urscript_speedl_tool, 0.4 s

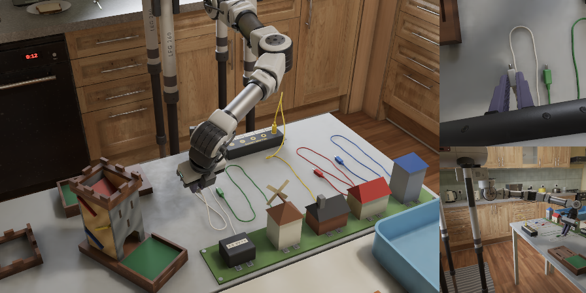R -74 793 992, -17 90 40, 86 -6 51, 12. Base. Camera 843, -1 56 83, 100 2 0

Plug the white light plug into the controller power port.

speedl(in_tool([0.081, 0.135, -0.015, -0.12, -0.53, -0.46]), a=5)
rq_move(255)
set_base([0.000, 0.000, 0.000])
